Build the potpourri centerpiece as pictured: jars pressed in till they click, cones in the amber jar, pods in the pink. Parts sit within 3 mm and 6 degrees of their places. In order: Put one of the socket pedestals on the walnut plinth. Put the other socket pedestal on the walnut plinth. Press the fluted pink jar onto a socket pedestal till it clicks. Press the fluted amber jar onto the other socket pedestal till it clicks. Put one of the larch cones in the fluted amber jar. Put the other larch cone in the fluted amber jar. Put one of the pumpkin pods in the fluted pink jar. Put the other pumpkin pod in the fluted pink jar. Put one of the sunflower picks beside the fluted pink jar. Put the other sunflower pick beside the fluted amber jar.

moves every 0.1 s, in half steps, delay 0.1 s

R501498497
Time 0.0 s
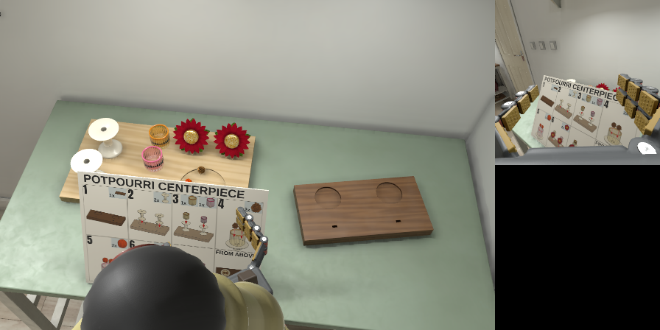C555 R486697353453507588588502547132e486595277

B503502500
B512506500
B524512500
B533517500
B538520500
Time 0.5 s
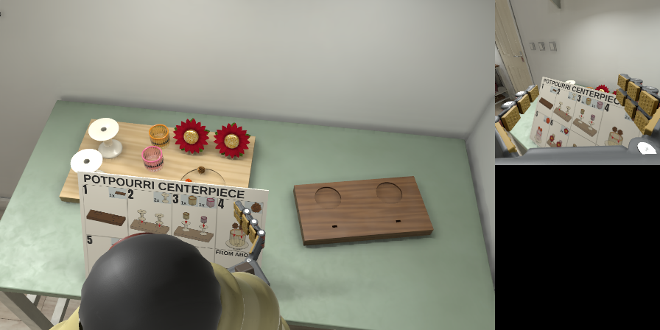C555 R484697358453507588588502547132e484595282

R495498504 B538520500
B534517500
B525512500
hold
hold
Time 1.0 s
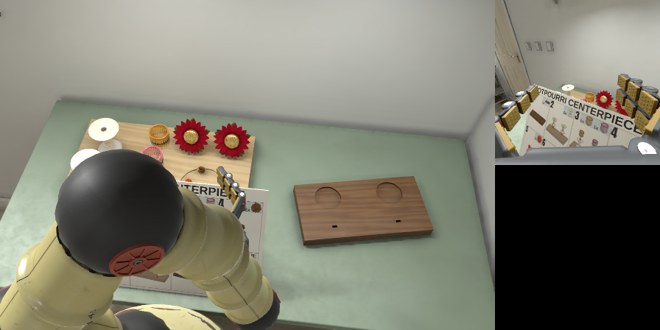C555 R476697377453507588588502547132e476595299

hold
hold
hold
R481510526494498496476
R463518544486496493500
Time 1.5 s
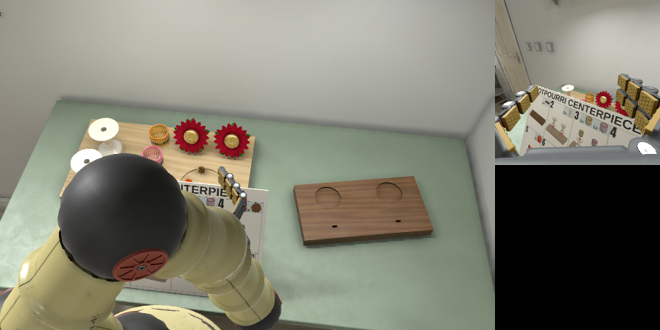C555 R477697376453507588588502547132e476595300

R447522558482496488500
R440522563478496485500
R438520568478496483500
R439518572478494484500
R440516574478494485500
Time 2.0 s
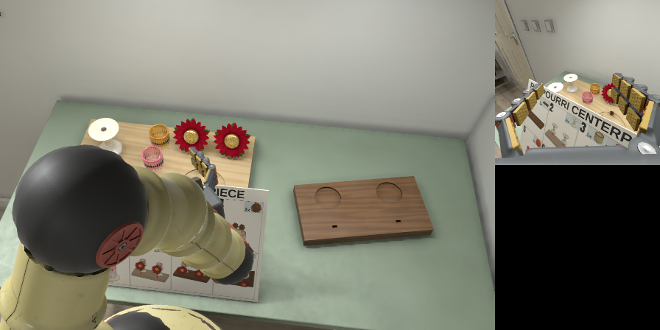C555 R462703393451527583586501550114e468592300

R436514578478494484500
R431514582477494482500
R429512583477494482500
R429514583475494482500
R432516584475494482500
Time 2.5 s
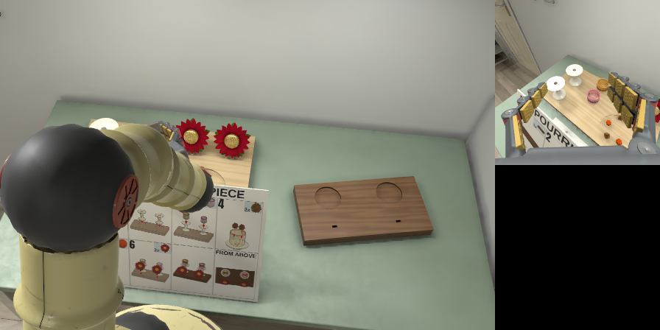C555 R445708414452549573583501555108e465589303

R432520584477494482500e489504570
R433526583477494482500e482508584
R434534579477494482500
R436540578477494482500
R438552574477494482500e466524617
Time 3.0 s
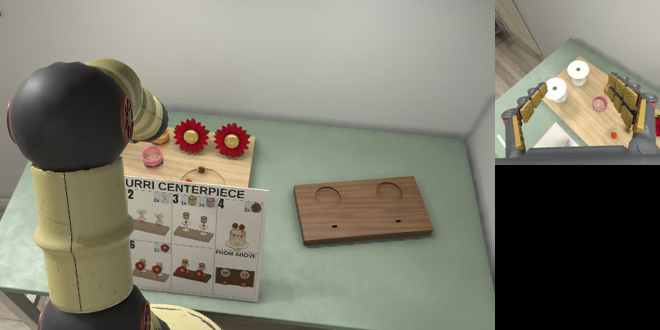C555 R427715435457570557580501559108e462589322

R444556572479494483500e460538609
R448558566481494482500
R449560563481494482500e453548609
R452560560482494484500e454558600
R461552552484494487500e463560581
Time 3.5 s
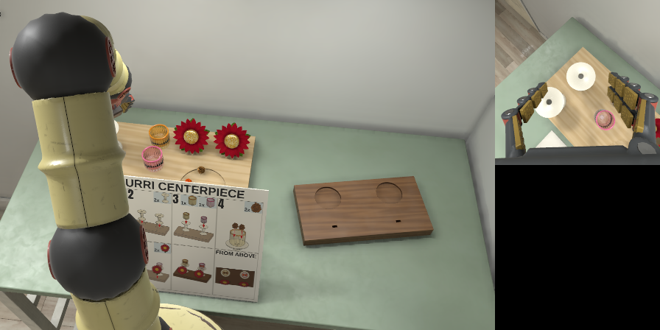C555 R412731453467586540577500564108e452597350

R474534535489496490500e469546559
R487514516e480528535
Re490512517
R503496497
hold
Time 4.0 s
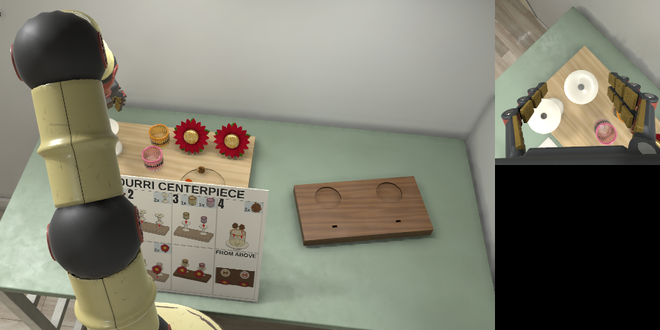C555 R407738460472590533575500566108e446605361

R502498499500500500500
hold
R502504499
R503528503
R505552507
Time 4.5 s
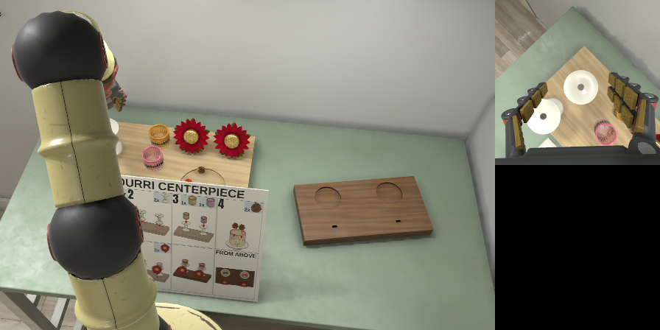C555 R407739460472590533575500566108e446605362

R506566508
R507562506
R504552500
R503534497
R502516495
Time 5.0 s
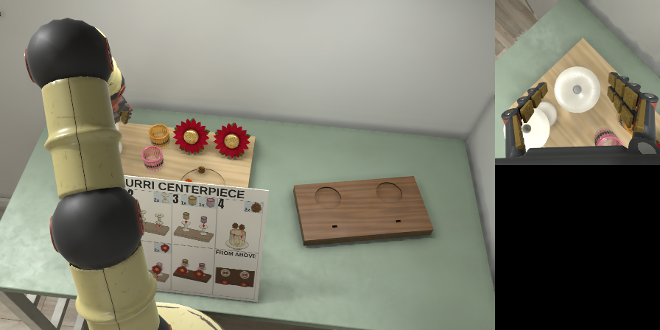C555 R407755462472590532575500566108e444614370

hold
hold
R502496499500500500460
R502498499500500500460
R501498497500500500460
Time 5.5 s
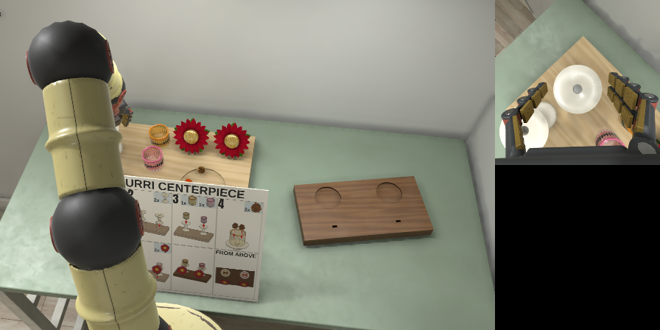C555 R407756462472590533575500566108e444615370

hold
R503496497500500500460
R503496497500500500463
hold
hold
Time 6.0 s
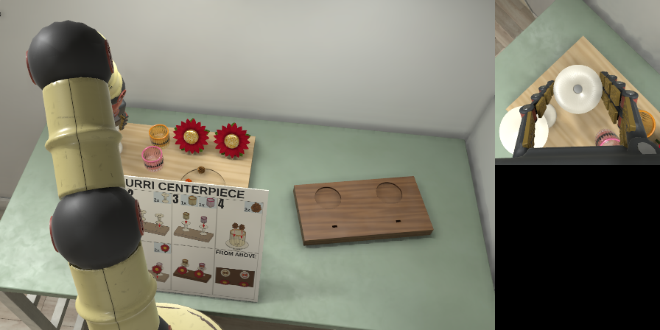C555 R407756462472590532575500566080e444615371

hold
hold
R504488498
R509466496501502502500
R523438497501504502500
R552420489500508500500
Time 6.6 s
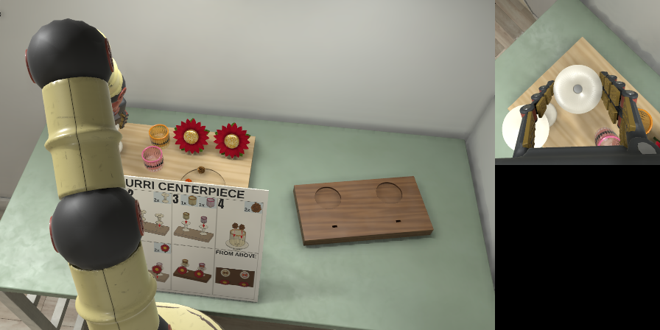C555 R408753462472590533576500565079e444614370

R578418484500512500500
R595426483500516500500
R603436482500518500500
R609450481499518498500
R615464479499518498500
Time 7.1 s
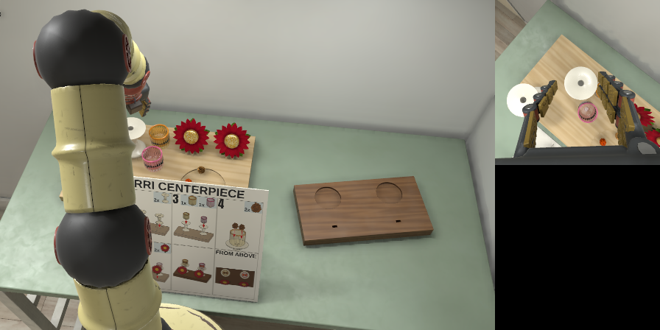C555 R429735458476590537583500555071e454601358

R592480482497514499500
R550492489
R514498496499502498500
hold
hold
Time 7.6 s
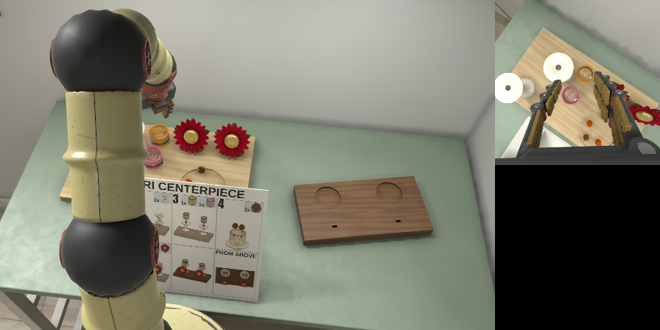C555 R444732456479590538587500549060e461598353

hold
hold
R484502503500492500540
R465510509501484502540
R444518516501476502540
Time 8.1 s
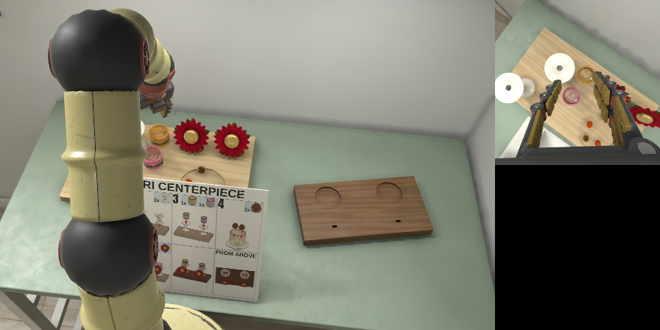C555 R441732456478590537586500552060e461598353

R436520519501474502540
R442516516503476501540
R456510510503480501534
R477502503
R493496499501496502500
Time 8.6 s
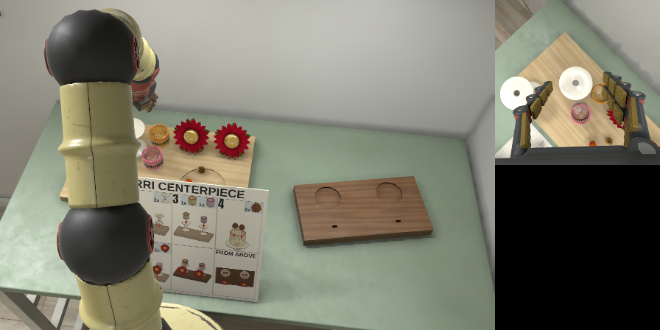C555 R428737460471590533574499567096e456603360

hold
hold
hold
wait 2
R505494496
hold
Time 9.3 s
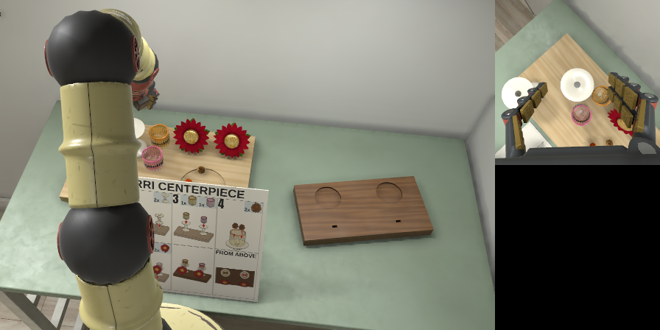C555 R427737460470590533574500568108e456604361

hold
hold
hold
R494522502
R489550505
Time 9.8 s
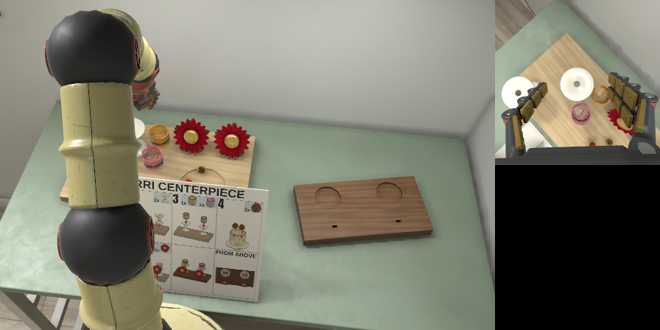C555 R428737460470590533574500568108e456604360

R489572505
R493570505
R498558501
R501542497
R503520497
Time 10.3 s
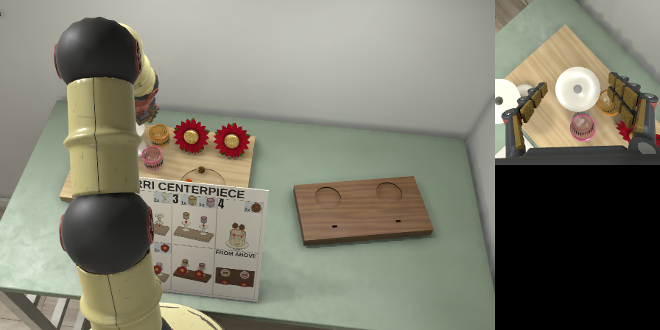C555 R425754462470590532574500568108e454612369

hold
hold
R501498497500500500460
R501498497500500500460
R501498497500500500460
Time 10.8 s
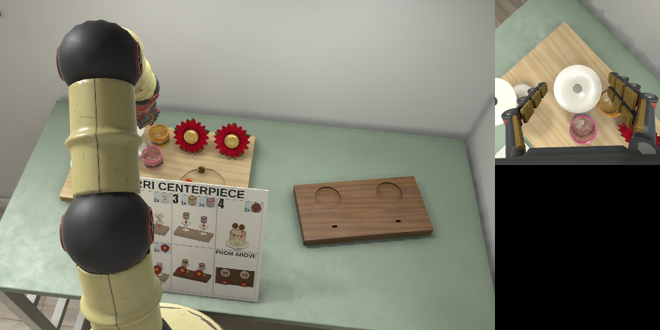C555 R425756462470590533574500568108e454614370

hold
R503496497
R503496497501500502460
R503496497501500502462
R501496497500500500500
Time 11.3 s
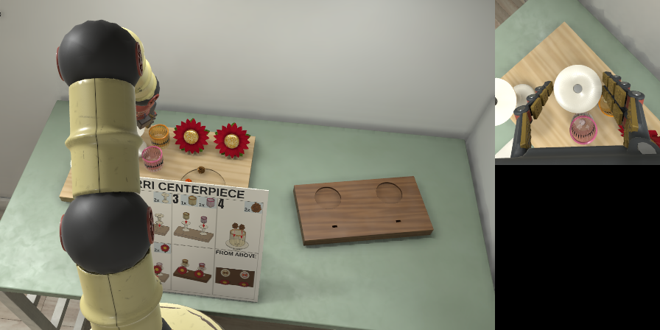C555 R425756462470590533574500568085e454614370

hold
hold
R503494497
R504484498
R504470498
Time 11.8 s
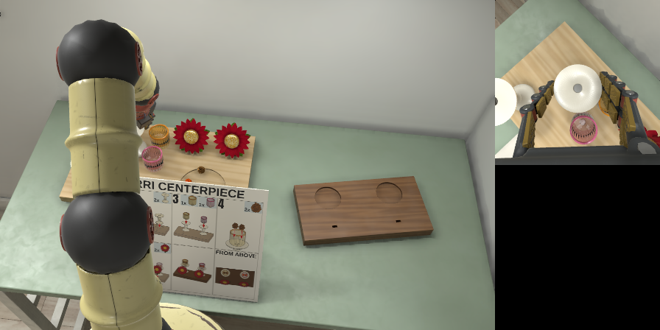C555 R425756462470590532574500567080e454614370

R502464499
R501466497
R501478497
hold
hold
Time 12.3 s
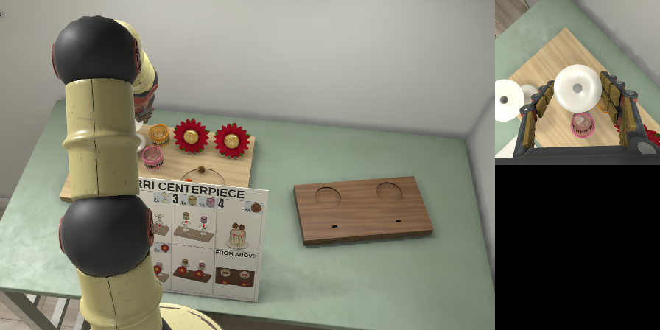C555 R425749462470590533574500568080e454611367

hold
hold
hold
R501490497
R501468497
R501440497500502500500
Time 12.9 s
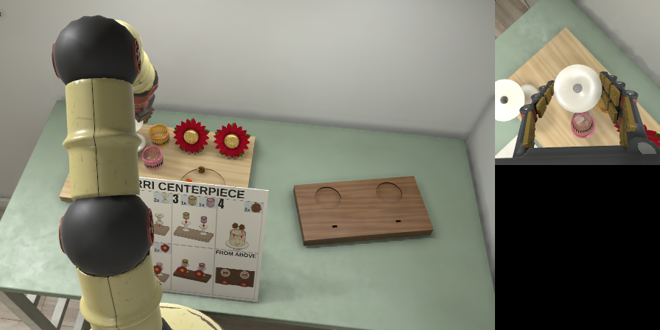C555 R425749462470590532574500567080e454611367

R504410498500508500500
R512396497500514500500
R542404491500518500500
R576426485500520500500
R604456479500520500500
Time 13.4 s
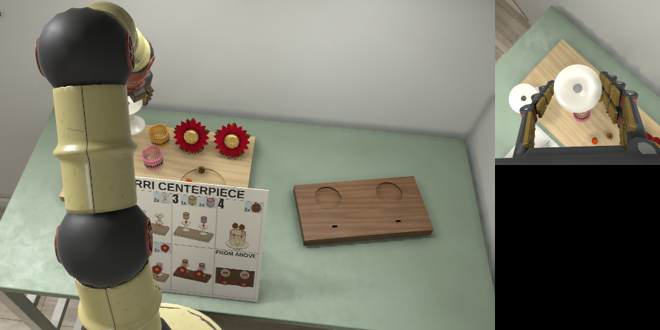C555 R430728461474590536580500560080e456600357

R616476476500520500500
R618490475500518500500
R618496475500518500500
R620498475499518498500
R619498473499518498500
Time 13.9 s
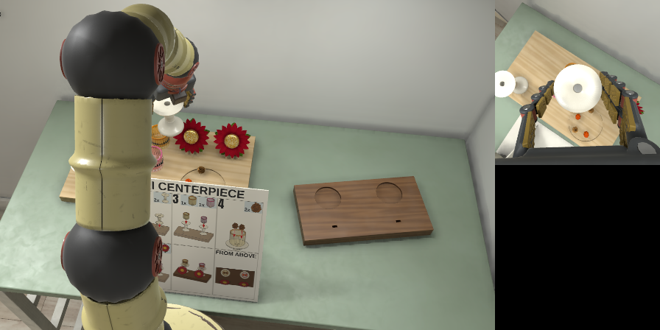C555 R458724456479589540589501546080e466595348

R620496475499518498500
R619496473499518498500
R620498475499518498500
R619500473500518500500
R618500475500518500500
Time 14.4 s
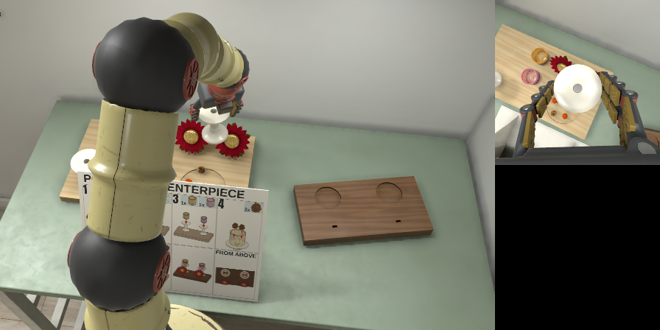C555 R488724450485589542595500532080e476593344

R620498475499518498500
R618496475499518498500
R617496474499518498500
R617498473499518498500
R618498475499518498500
